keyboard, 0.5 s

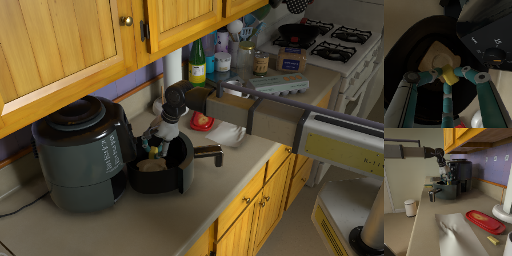R -126 752 924, -36 93 5, -35 -18 92, 28, tips 0 -21 146, 19 12 147, -19 11 146. Camera 881, 0 58 81, 100 0 0

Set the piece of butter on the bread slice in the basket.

> f49 x14
